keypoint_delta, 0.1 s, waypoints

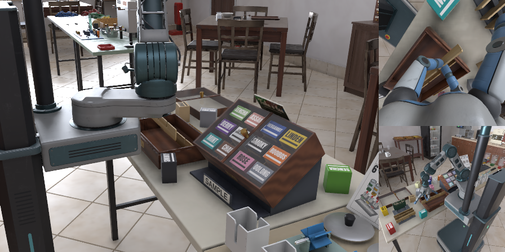R -144 483 1420, 0 100 -1, 90 0 43, 0, tips 0 -8 156, 125 0 137, 0 8 157, -126 0 136. Base. Camera 594, 0 37 93, 100 -1 0

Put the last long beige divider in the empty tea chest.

R505506460497500494505500498t500523484i501500499m500463468r500500500 B500500500
